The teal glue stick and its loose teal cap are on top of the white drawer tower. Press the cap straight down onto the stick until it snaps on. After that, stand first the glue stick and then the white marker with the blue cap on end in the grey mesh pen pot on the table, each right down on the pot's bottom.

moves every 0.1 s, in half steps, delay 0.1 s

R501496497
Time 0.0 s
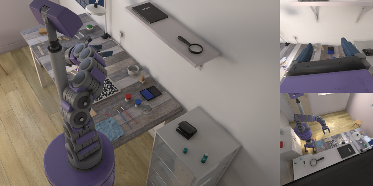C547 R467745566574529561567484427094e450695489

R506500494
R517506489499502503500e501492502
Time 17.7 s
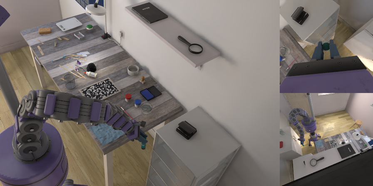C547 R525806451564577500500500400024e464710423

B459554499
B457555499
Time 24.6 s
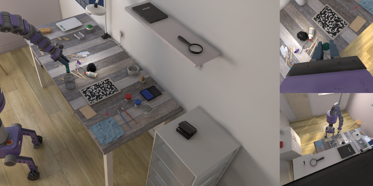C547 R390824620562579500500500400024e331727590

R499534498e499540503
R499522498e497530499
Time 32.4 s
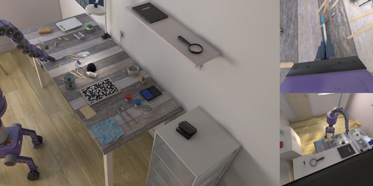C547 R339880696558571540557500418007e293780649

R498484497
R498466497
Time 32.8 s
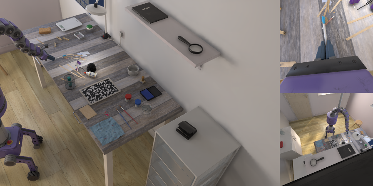C547 R339876696558571540557500418007e294777648

R509420487479474482500
R513426480468462475500
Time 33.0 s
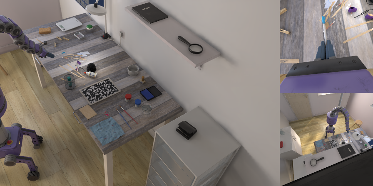C547 R339867695558571541563493422007e295770646

R513432480461456472500
R516434476461454472500
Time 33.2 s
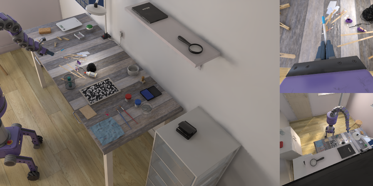C547 R341860693559570540572477435007e297763644

R517438470460454471500e484446494
R519438467460454471500e478448495
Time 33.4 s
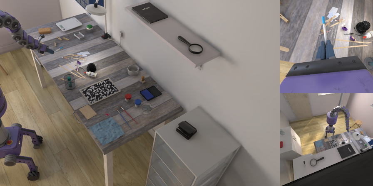C547 R342853690559570540579461453007e296756643

R521444466461456472500
R521446463460456474500
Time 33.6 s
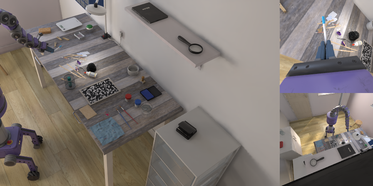C547 R344847687560569540580446473007e294750642

R524450456460456474500
R528452451460456474500
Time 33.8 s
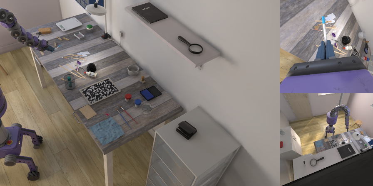C547 R347842683560569539577436496007e292745640

R529454449461456472500
R528458447461456472500
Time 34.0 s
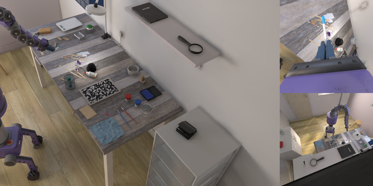C547 R350837677561569539569429518007e291741637

R530464443460456474500
R534466441459458472500
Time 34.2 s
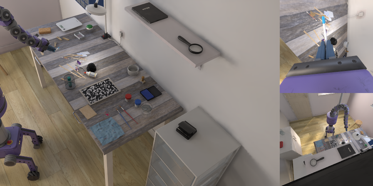C547 R352834673561569539560427534007e291738634

R536470437459458472500
R534476434460456474500
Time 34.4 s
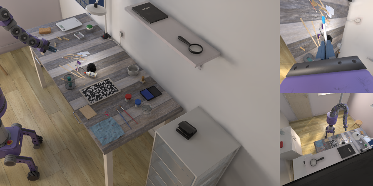C547 R357830665562568539540430559007e291735630

R538480429460456474500
R539482428460458474500
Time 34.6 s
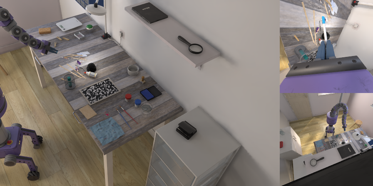C547 R361828658562568539523437574007e293733626

R541486427458458475500
R539492423458458475500e514512477
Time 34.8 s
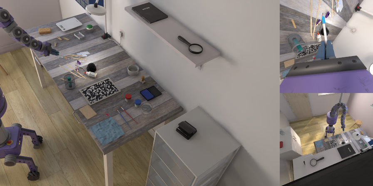C547 R366826650563567538504448585007e295732622

R541496419459458472500
R541496419460458474500
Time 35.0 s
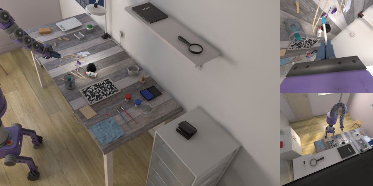C547 R370826641564567538485463592007e298733619

R542496421461462475500
R538496429466466476500
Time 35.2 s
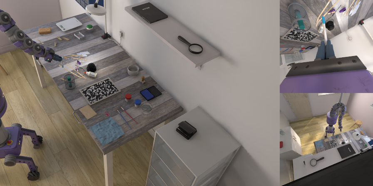C547 R375826633564567537468480592007e299735616

R526498448475474483500
R516498466484484489500
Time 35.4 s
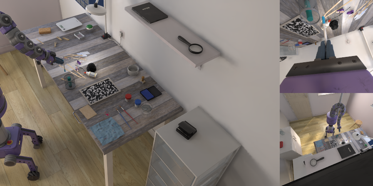C547 R379826626565566537455494589007e301738614

R508496486492492495500
hold
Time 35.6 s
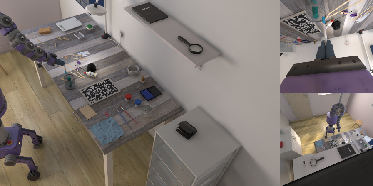C547 R380827623565566537451500587007e302740613

hold
R499496498
R501498497
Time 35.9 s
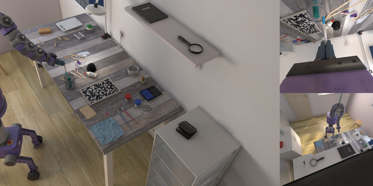C547 R381826623565567537451500587007e302740613

R506506501499500498500
R513516506
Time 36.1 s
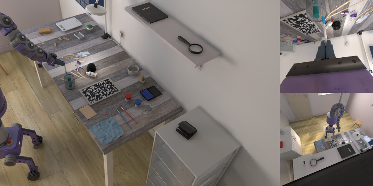C547 R381827623565566537451500587007e302740613

R511538507498500497500
R508558505496500498500
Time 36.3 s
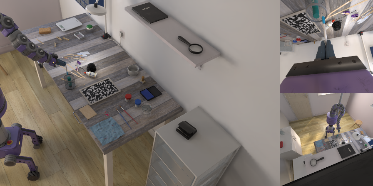C547 R383829624566566536451501587007e303743614

R499572503493500497500
R497574502495500496500
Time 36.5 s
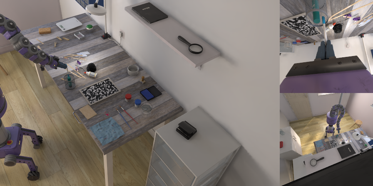C547 R383835625566566535451503587007e304749616

R495570503495500496500
R497556502495500496500
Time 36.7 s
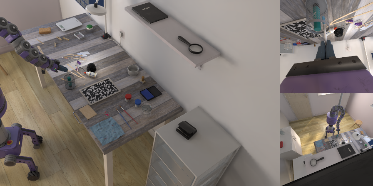C547 R383844625567566534451506587007e303758618

R496542500495500496500
R496530498496500498500
